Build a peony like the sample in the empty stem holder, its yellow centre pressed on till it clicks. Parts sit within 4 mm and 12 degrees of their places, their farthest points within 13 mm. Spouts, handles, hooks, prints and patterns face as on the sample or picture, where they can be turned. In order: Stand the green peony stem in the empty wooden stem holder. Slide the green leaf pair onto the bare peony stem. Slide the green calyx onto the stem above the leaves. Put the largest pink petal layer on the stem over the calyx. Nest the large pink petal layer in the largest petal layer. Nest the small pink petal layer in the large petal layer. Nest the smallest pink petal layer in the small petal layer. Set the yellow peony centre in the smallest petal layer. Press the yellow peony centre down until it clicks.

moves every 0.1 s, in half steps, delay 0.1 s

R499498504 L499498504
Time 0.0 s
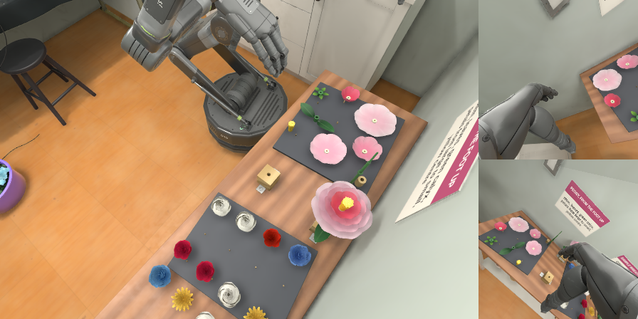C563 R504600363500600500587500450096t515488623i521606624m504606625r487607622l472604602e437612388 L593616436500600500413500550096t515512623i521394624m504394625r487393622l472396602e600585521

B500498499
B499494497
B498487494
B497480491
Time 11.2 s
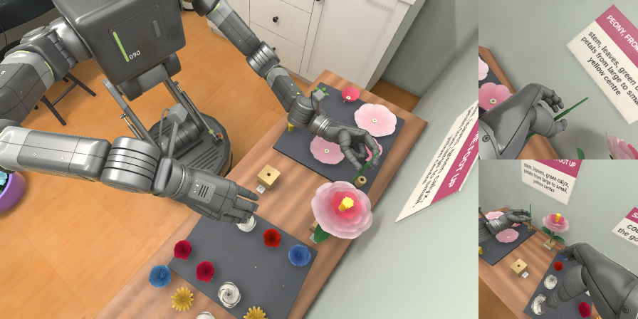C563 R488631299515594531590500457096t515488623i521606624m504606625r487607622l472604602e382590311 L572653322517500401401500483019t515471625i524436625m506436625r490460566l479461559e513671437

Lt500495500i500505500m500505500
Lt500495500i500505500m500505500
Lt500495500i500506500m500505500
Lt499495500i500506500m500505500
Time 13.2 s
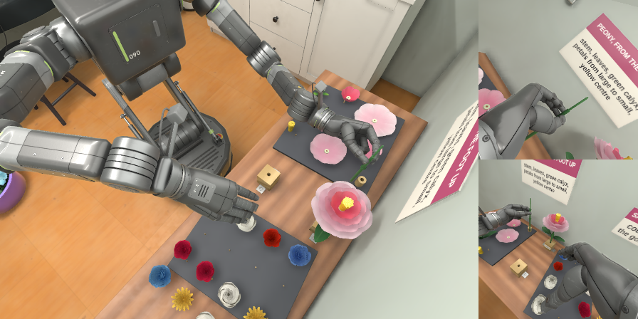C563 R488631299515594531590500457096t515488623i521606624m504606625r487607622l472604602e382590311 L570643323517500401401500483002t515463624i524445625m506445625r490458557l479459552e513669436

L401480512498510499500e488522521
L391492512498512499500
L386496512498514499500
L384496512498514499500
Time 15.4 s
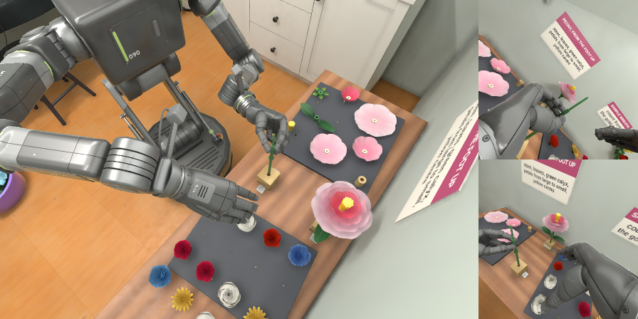C563 R488631299515594531590500457096t515488623i521606624m504606625r487607622l472604602e382590311 L513639328496499400400501504002t515463624i524445625m506445625r490457556l478458551e500682442

L498508506
L499510504
L499512504
L499510502
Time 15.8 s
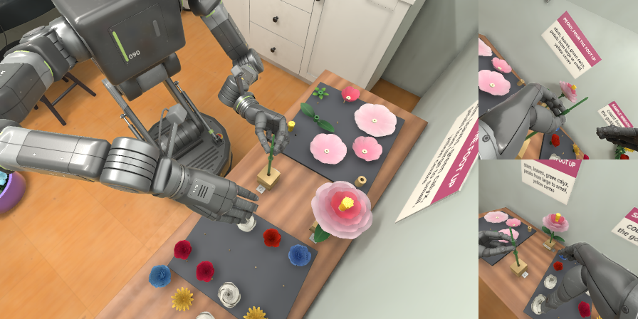C563 R488631299515594531590500457096t515488623i521606624m504606625r487607622l472604602e382590311 L513641328496499400400501504002t515463624i524445625m506445625r490457556l478458551e500683443

L499510502
L501510503
L501512503
L499512502
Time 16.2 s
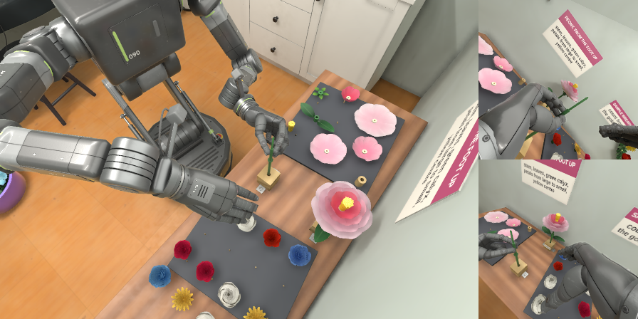C563 R488631299515594531590500457096t515488623i521606624m504606625r487607622l472604602e382590311 L513643328496499400400501504002t515463624i524445625m506445625r490457556l478458551e498684444

L499510502
L499510502e504500506
L499510502e504500506
L499512502e502500507
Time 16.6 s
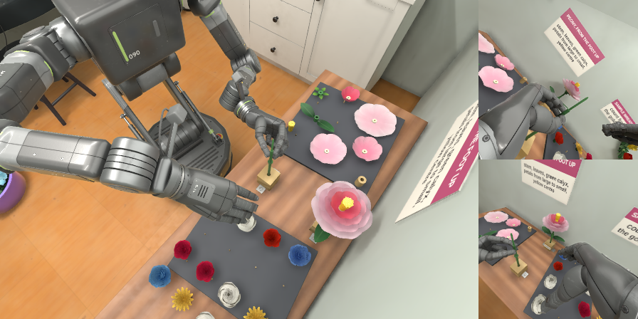C563 R488631299515594531590500457096t515488623i521606624m504606625r487607622l472604602e382590311 L513646328496499400400501504002t515463624i524445625m506445625r490457556l478458551e498684445

L499512502e496504505
L499512504e496504505
L499512504e496504505
L499510502e496502505
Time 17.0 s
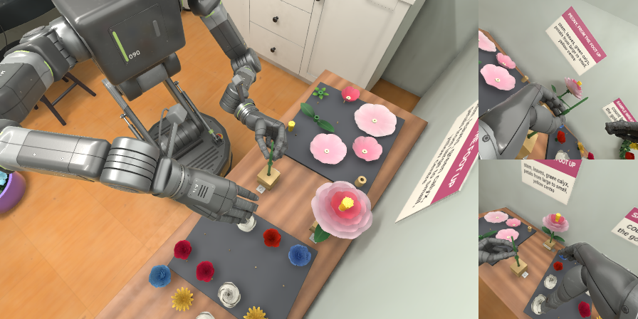C563 R488631299515594531590500457096t515488623i521606624m504606625r487607622l472604602e382590311 L513649328496499400400501504002t515463624i524445625m506445625r490457556l478458551e498685447

L499510502e494502504
L499510502e494504504
L499510502e494504504
L501510503e496504505
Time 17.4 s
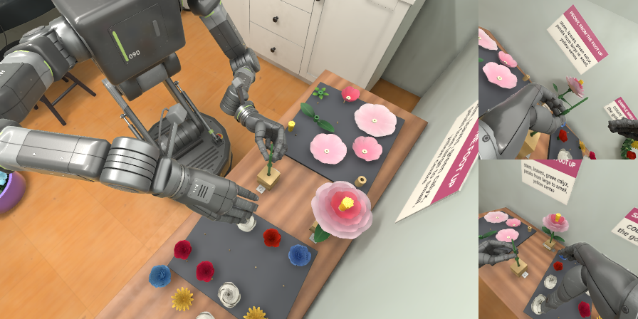C563 R488631299515594531590500457096t515488623i521606624m504606625r487607622l472604602e382590311 L513651328496499400400501504002t515463624i524445625m506445625r490457556l478458551e496685448

L499510502e496504505
L499512502e496504505
L499510502e497502503
L499498502
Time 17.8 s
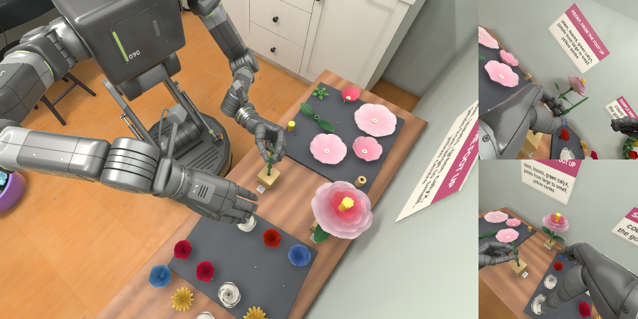C563 R488631299515594531590500457096t515488623i521606624m504606625r487607622l472604602e382590311 L513653328496499400400501504002t516462624i524445625m506445625r490457556l478458551e496686448

hold
hold
hold
hold
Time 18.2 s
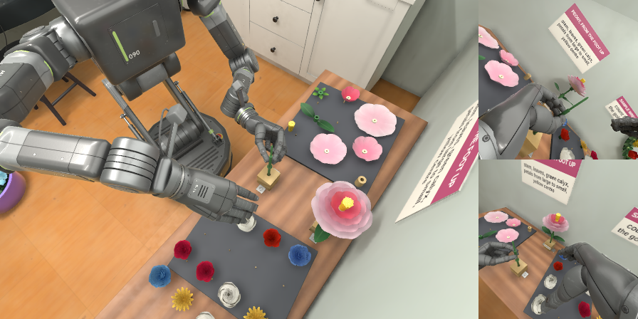C563 R488631299515594531590500457096t515488623i521606624m504606625r487607622l472604602e382590311 L513653328496499400400501504002t516462624i524445625m506445625r490457556l478458551e496686448

hold
Lt502485495i499507498
L501498503t501493498i499503499m500503499
Lt500501500i499500500m500499500
Li500499500
Lt500501500i500498500m500498500
Lt500502500i500498500m500498500
Lt500504500i500496500m500496500
Lt500509500i500491500m500490500r500502503l500501504
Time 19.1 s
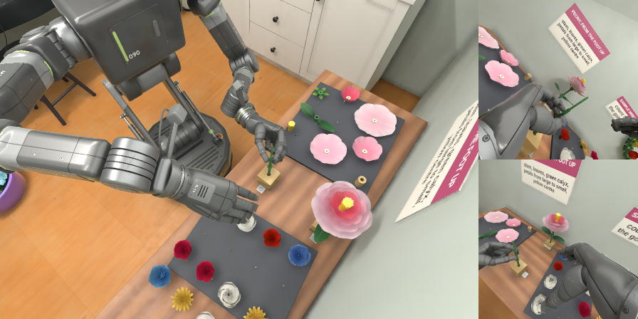C563 R488631299515594531590500457096t515488623i521606624m504606625r487607622l472604602e382590311 L513653328496499400400501504008t516465624i524442626m507442625r490457556l478458551e496686448

Lt500509500i500489500m500489500r500501503l500501503
Lr500502506l501502506
Lt499503500r500501504l500500503
Ll500500503
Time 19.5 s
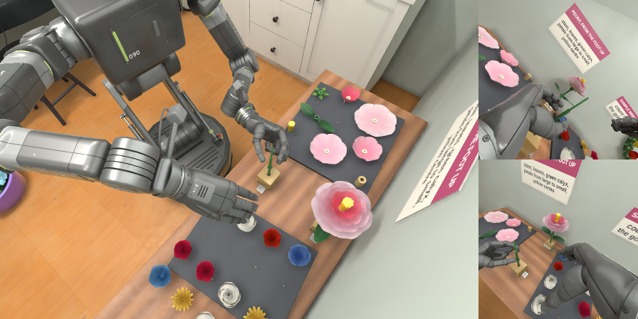C563 R488631299515594531590500457096t515488623i521606624m504606625r487607622l472604602e382590311 L513653328496499400400501504028t516474624i524431626m507431625r490459561l478460556e496686448

Lr500500502l500500502
Lr500500502
Lr500500502
L500496511r500500502l501500501
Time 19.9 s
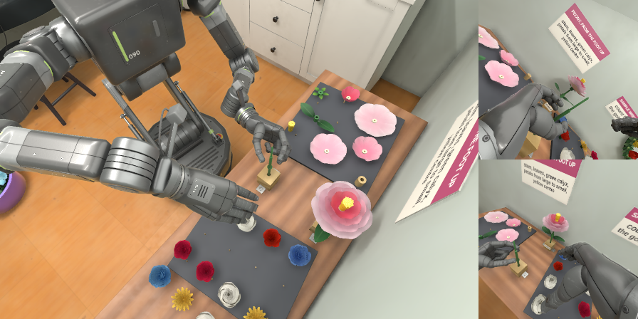C563 R488631299515594531590500457096t515488623i521606624m504606625r487607622l472604602e382590311 L513653328496499400400501504030t515475624i524431626m507431625r490459564l478460558e496686448

L500494523
L500494539
L501492549r500501501l500501501
L501494549
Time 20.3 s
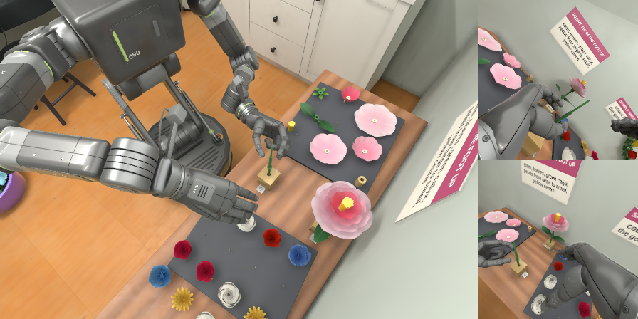C563 R488631299515594531590500457096t515488623i521606624m504606625r487607622l472604602e382590311 L513653333496499400400501504030t515475624i524431626m507431625r490459565l479460559e496686451

L501494541
L502496524
L500496511
hold
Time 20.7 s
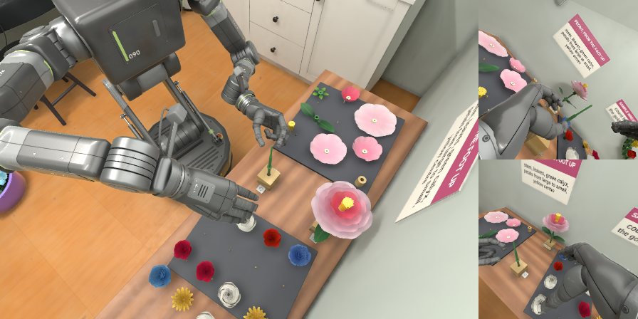C563 R488631299515594531590500457096t515488623i521606624m504606625r487607622l472604602e382590311 L513652340496499400400501504030t515475624i524431626m507431625r490460566l478461560e497686458

hold
L499498502
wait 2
Lt500501500i500498500m500501499
Lt500509502i499489502m499509494
Lt500522502i496477502m498522478
Lt500530499i494471499m499522462
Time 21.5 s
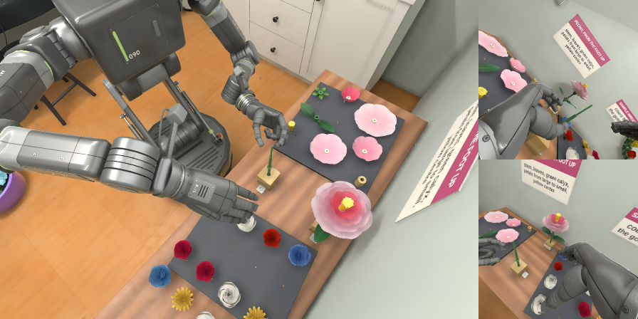C563 R488631299515594531590500457096t515488623i521606624m504606625r487607622l472604602e382590311 L513652340496499400400501504036t515481626i523423627m506437621r490460566l478461560e497686459

Lt500527497i494476496m501513463
Li495487496m501503476
Lm500502491
Lm501501494
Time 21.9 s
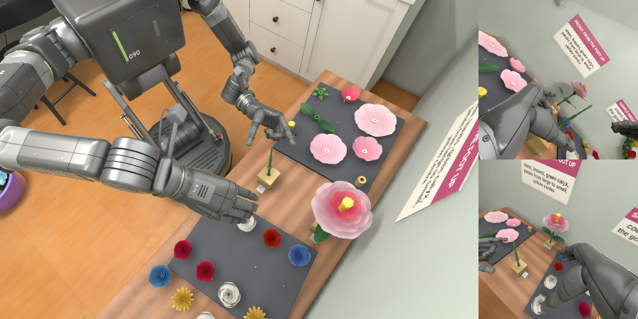C563 R488631299515594531590500457096t515488623i521606624m504606625r487607622l472604602e382590311 L513652340496499400400501504071t515511623i516395624m506455579r490460566l478461560e497686459

hold
L504498506504500500500t501491501i500505501m500500497
L512500513510496502500t501485502i500511502e521488506
L523502524518492505500t500485501i500511501e531484509
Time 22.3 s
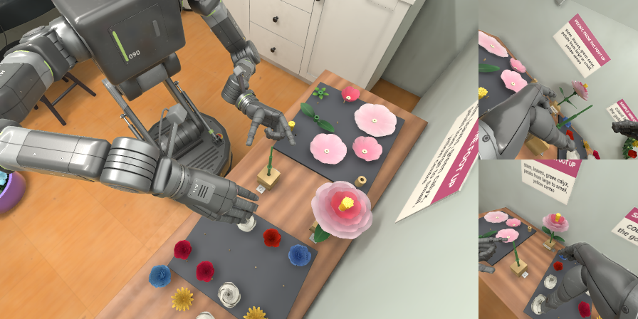C563 R488631299515594531590500457096t515488623i521606624m504606625r487607622l472604602e382590311 L514652340496500400400501504064t515507624i515398625m506457575r490460566l478461560e497686459

L531506535525488507500t500488500i500512500e534480511
L539508543531486508500t500490500i500512500e537476510
L542508546535484509500t500488500i500512500e538474506
L544510547537484510500t500488500i500513500e536474501
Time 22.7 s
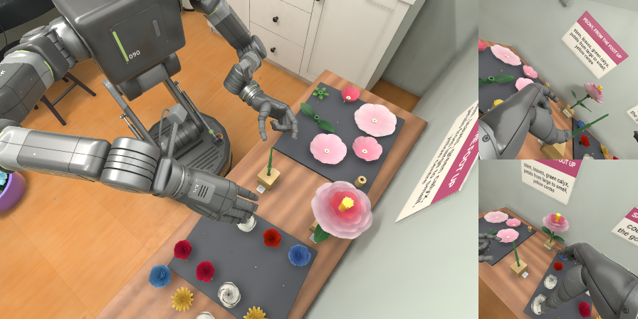C563 R488631299515594531590500457096t515488623i521606624m504606625r487607622l472604602e382590311 L520654347504517402400496495040t515491625i515414625m506457574r490460566l478461560e503683461

L546508547537484510500t500490500i500512500e536474496
L547510546537482510500t500491500i500511500e533474493
L547508546537482510500t500500499i500503500
L545508545537482510500t500493498i500508498m500500498r500499498l501499498
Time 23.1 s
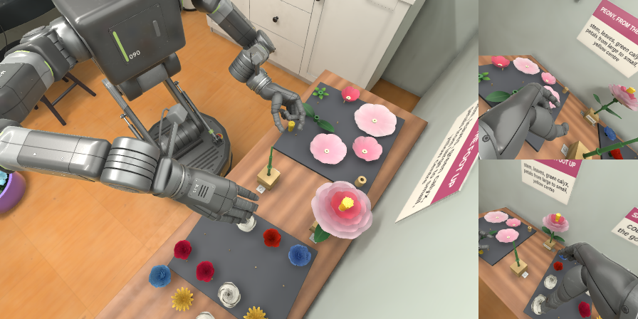C563 R488631299515594531590500457096t515488623i521606624m504606625r487607622l472604602e382590311 L530658356513541410402492483020t515478625i515429625m506457574r490460566l478461560e510678461

L547510546537484510500t500497500i500502500m500499500r500499500l501500500
L548510544538484512500t500496500i500504500l500500499
L548510544538482512500t500502501i500499501m500500501r500500501l500500501e530470482
L546512543537482510500t500497500i500503500
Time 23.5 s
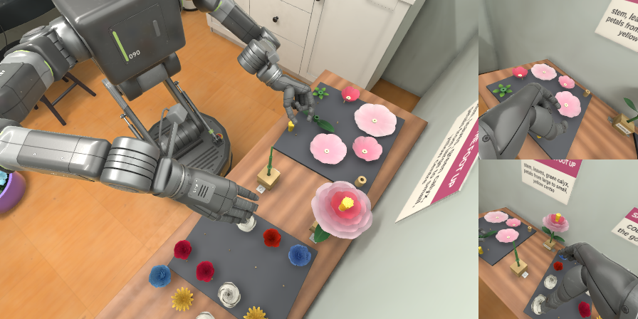C563 R488631299515594531590500457096t515488623i521606624m504606625r487607622l472604602e382590311 L539661364518562424405491471015t515475624i515432625m506456574r490459566l479461559e515673459

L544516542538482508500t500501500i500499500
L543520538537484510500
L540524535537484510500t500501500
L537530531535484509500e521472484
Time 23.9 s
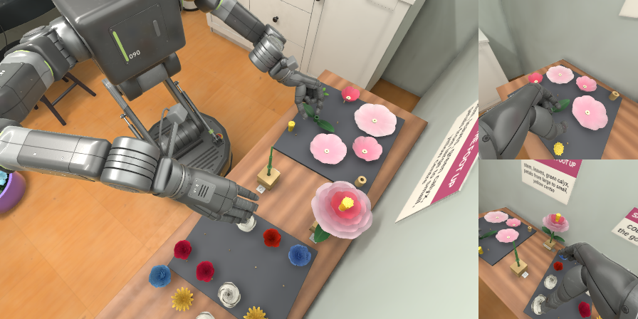C563 R488631299515594531590500457096t515488623i521606624m504606625r487607622l472604602e382590311 L548665373520580443409494458016t515475624i516432625m506457574r490459566l479461560e519668456

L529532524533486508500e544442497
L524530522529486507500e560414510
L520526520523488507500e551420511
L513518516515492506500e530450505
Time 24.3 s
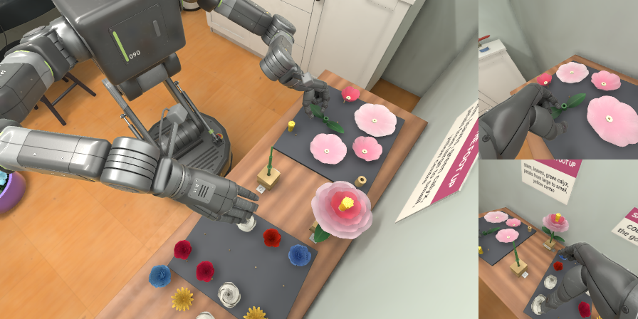C563 R488631299515594531590500457096t515488623i521606624m504606625r487607622l472604602e382590311 L553672378521591464414499449016t515475624i516431625m506457574r490459566l479461560e527659455

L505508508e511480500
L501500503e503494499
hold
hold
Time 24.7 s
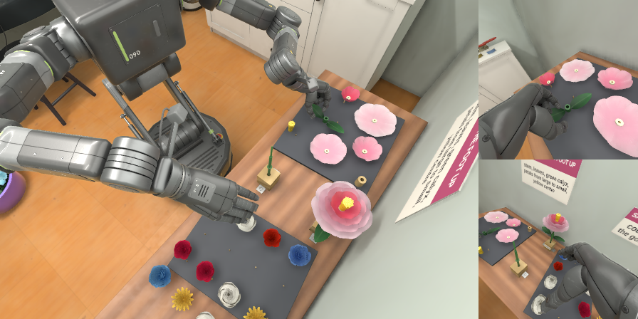C563 R488631299515594531590500457096t515488623i521606624m504606625r487607622l472604602e382590311 L555674380519593468415500447016t515475624i516431625m506457574r490459566l479461560e531652456

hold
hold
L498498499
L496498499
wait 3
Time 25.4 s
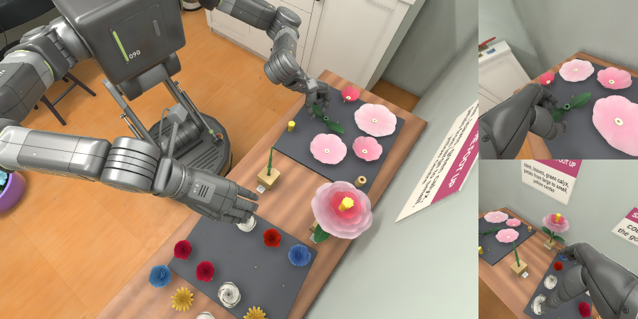C563 R488631299515594531590500457096t515488623i521606624m504606625r487607622l472604602e382590311 L555674379519593468415499447016t515475624i516431625m506457574r490459566l479461560e530652456

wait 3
L506498500501494498500
L516498497501490498500e507486488
L524498494500484500500e511478483
L530496494500482500500e512474481
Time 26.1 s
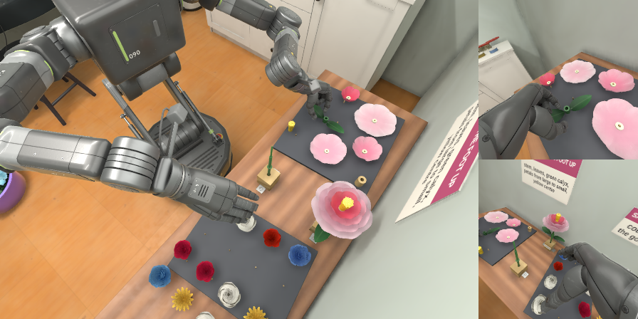C563 R488631299515594531590500457096t515488623i521606624m504606625r487607622l472604602e382590311 L557674379521593469417500443016t515475624i516431625m506457574r490459566l479461560e531652455

L526496495500484500500e507480481
L520496497500488500500e504486484
Le502494490
hold
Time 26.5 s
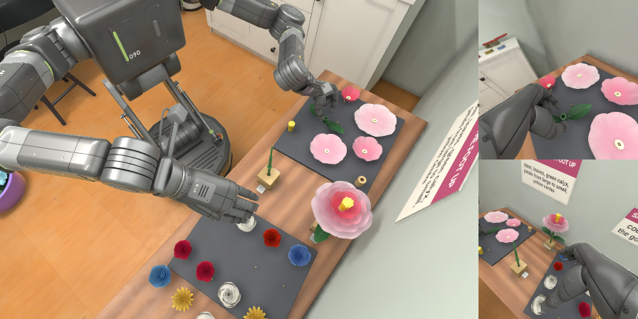C563 R488631299515594531590500457096t515488623i521606624m504606625r487607622l472604602e382590311 L562674378524593472423500436016t515475624i516431625m506457574r490459566l479461560e532648452

hold
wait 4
L500500500
L500506500
L498510499
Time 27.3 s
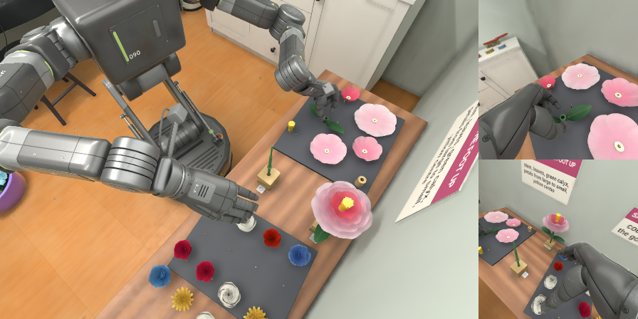C563 R488631299515594531590500457096t515488623i521606624m504606625r487607622l472604602e382590311 L562674378524593472424500436016t515475624i516431625m506457574r490459566l479461560e532647452

L497512501
L497510501
L499510502
L499510502
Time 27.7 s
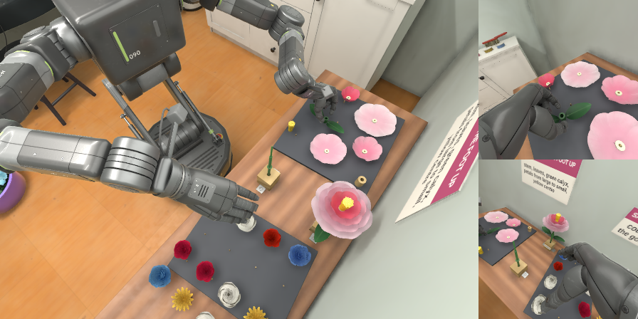C563 R488631299515594531590500457096t515488623i521606624m504606625r487607622l472604602e382590311 L562677378524593472424500436016t515475624i516431625m506457574r490459566l479461560e532648452

L499510502
L498510499
L498510499
L497508501
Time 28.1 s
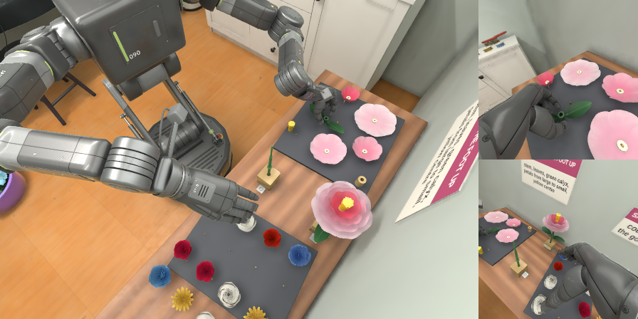C563 R488631299515594531590500457096t515488623i521606624m504606625r487607622l472604602e382590311 L562679378524593472424500436016t515475624i516431625m506457574r490459566l479461560e532649452

L499504502
hold
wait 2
Lt500495500i500504500
hold
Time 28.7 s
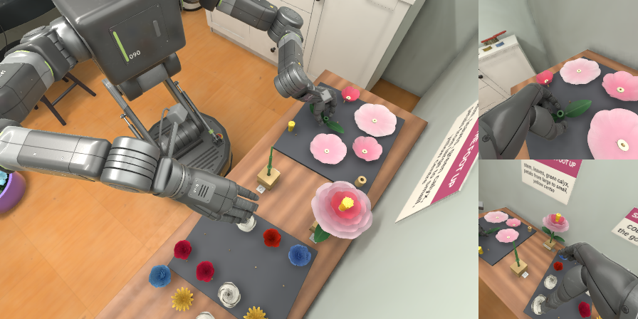C563 R488631299515594531590500457096t515488623i521606624m504606625r487607622l472604602e382590311 L562680378524593472424500436016t515475624i516431625m506457574r490459566l479461560e531650452

Li500504500
Lt500496500i500504500
Li500504500
Lt500497500i500504500
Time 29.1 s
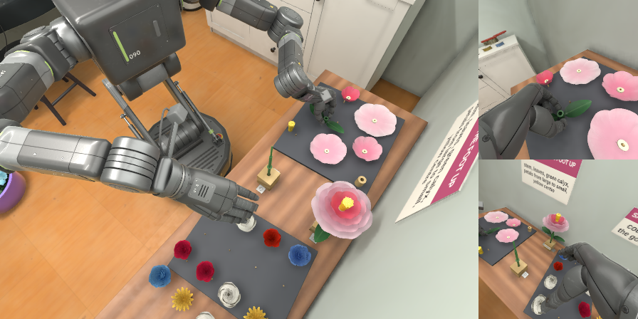C563 R488631299515594531590500457096t515488623i521606624m504606625r487607622l472604602e382590311 L562680378524593472424500436009t515470624i516436625m506457574r490459566l479461560e531650452

Lt500496500i500505500
Li500505500
Lt500499499i500502499
Lt500494498i501506498m500500499r500500498l500500498
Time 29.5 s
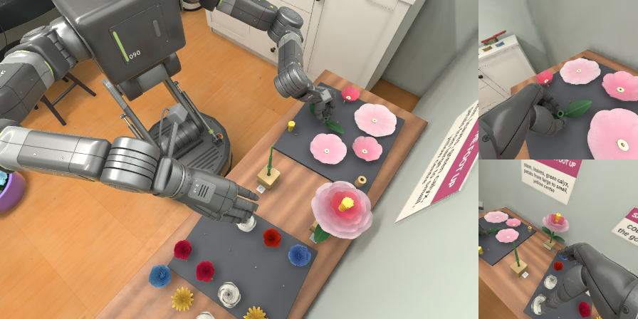C563 R488631299515594531590500457096t515488623i521606624m504606625r487607622l472604602e382590311 L562680378524593472424500436004t515467625i516440626m506457574r490459566l479461560e531650452

Lt500491497i501508497m500500497r500500497
Li501507498l501500497
Li501508498m500500497r500500497
Lt501492498m500500497r500500497l501499497
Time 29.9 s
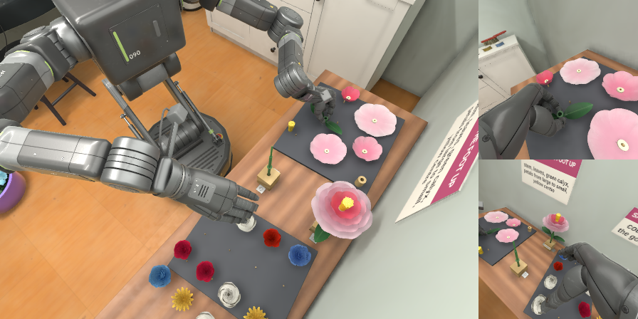C563 R488631299515594531590500457096t515488623i521606624m504606625r487607622l472604602e382590311 L562680378524593472424500436003t515466624i516441625m506456572r490459564l479461558e531650452

Lm500500497r500500497
Lt502492498m500500497r500500497l500500498
Lm500500497r500500497l500500498
L497496501
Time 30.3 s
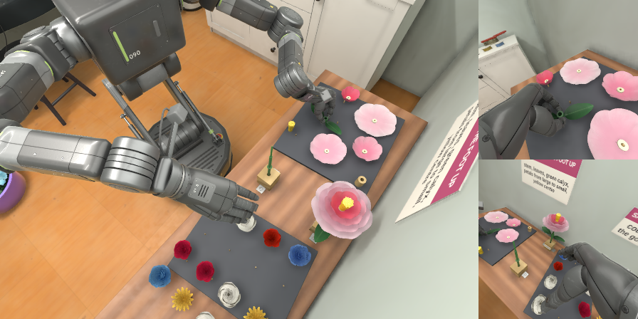C563 R488631299515594531590500457096t515488623i521606624m504606625r487607622l472604602e382590311 L562680378524593472424500436003t515466624i516441626m506456568r490459560l479460554e531650452

L497486501m500500497r500499498l500499498
L497474501
L498456499m500500497r499499498e509478493
L495444496498502499500e517458494
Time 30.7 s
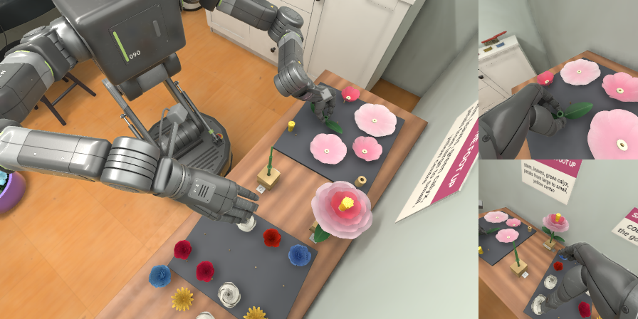C563 R488631299515594531590500457096t515488623i521606624m504606625r487607622l472604602e382590311 L562678378524593472424500436003t515466624i516441626m506456565r490459557l479459552e532650452

L483430483500514500500m500499498r499499499l500499499e519448490
L467424468500526500500e515452484
L455422455500536500500e511462476
L449426449500540500500e508468473
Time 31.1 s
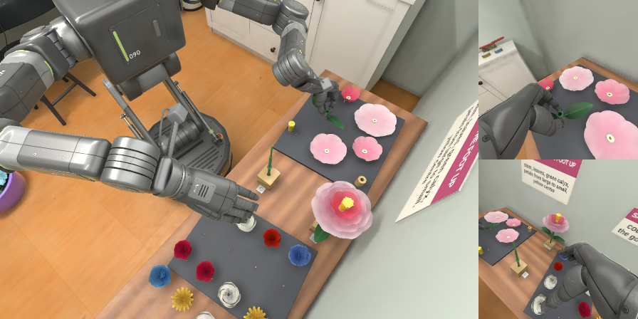C563 R488631299515594531590500457096t515488623i521606624m504606625r487607622l472604602e382590311 L559666375522593470419500442003t515466624i516441626m506455563r490458556l478458551e535641450

L449428449500542500500
L450426447500544500500
L449426449500542500500e505450474
L449426449500542500500e506444472
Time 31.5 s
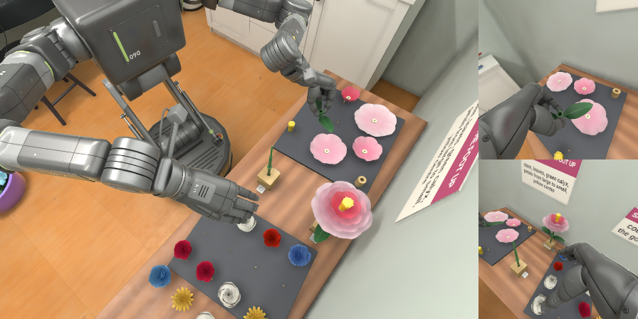C563 R488631299515594531590500457096t515488623i521606624m504606625r487607622l472604602e382590311 L549653365513593465406500465003t515466624i516441626m506455562r490458556l478458551e536635445

L449426449500542500500e502448471
L450428447499544502500
L450428447499542502500
L450430447498542499500
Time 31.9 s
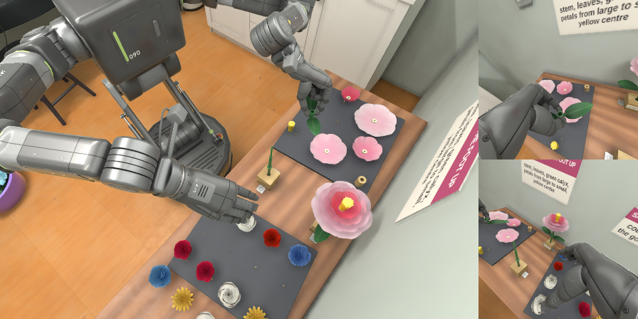C563 R488631299515594531590500457096t515488623i521606624m504606625r487607622l472604602e382590311 L540640354503593464400500493003t515466624i516441626m506455562r490458556l478458551e536626439

L446440445498542499500
L445450443498542499500
L442466439500542500500
L441482437500542500500e483488459
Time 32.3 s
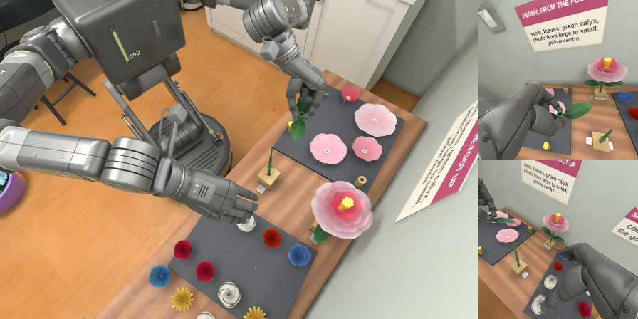C563 R488631299515594531590500457096t515488623i521606624m504606625r487607622l472604602e382590311 L529628343493593464402500520003t515466624i516441626m506455562r490458556l478458551e534621431

L439500436500540500500e483496461
L442510439499538502500
L450514451499530502500
L466510466497520501500
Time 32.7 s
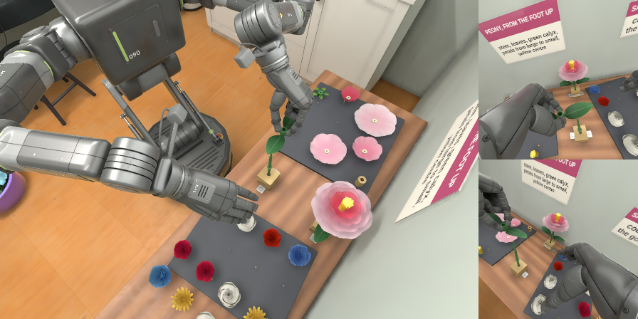C563 R488631299515594531590500457096t515488623i521606624m504606625r487607622l472604602e382590311 L518627331483593468411500546003t515466624i516441626m506455562r490458556l478458551e531619423

L480504484498510499500
hold
hold
hold
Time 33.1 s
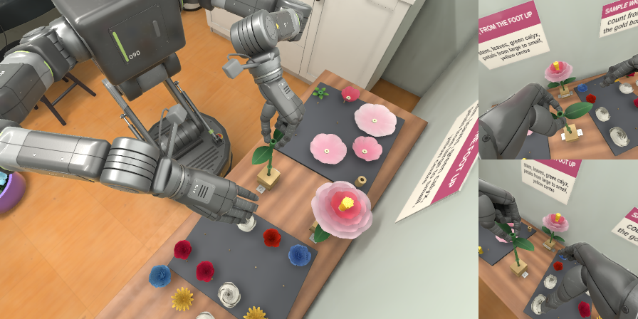C563 R488631299515594531590500457096t515488623i521606624m504606625r487607622l472604602e382590311 L513629326480593469416500554003t515466624i516441626m506455562r490458556l478458551e529620420

L501498503
hold
hold
L500498504
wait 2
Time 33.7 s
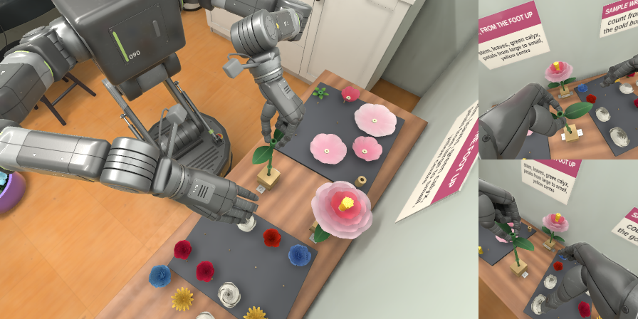C563 R488631299515594531590500457096t515488623i521606624m504606625r487607622l472604602e382590311 L513629327480593469416500554003t515466624i516441626m506455562r490458556l478458551e529621420

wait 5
L499498502
hold
hold
L499506502
L499516502
L502528501503500503500
L504534501505500508500
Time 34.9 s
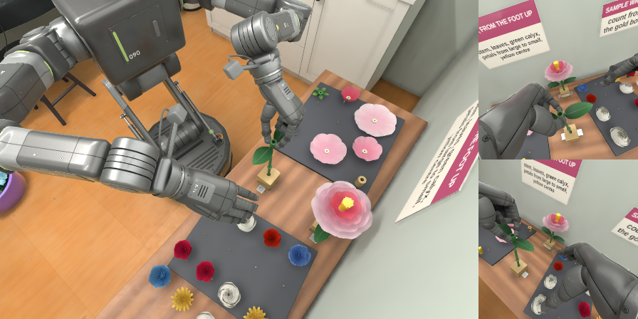C563 R488631299515594531590500457096t515488623i521606624m504606625r487607622l472604602e382590311 L513630327480593469416500554003t515466624i516441626m506455562r490458556l478458551e529622421

L504542500508500514500
L504546500509500516500
L504540500508500514500
L504530500
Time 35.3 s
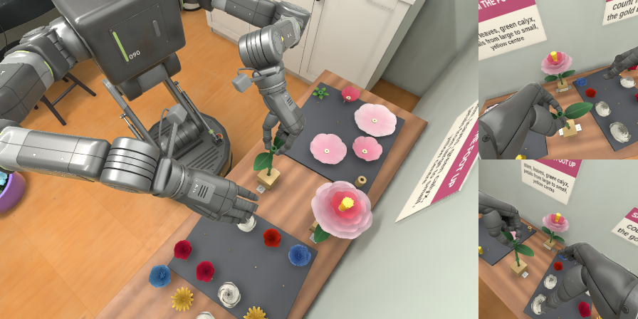C563 R488631299515594531590500457096t515488623i521606624m504606625r487607622l472604602e382590311 L514638326473592473416491554003t515466624i516441626m506455562r490458556l478458551e529626421

L502514501501500503500
hold
L499498502
hold
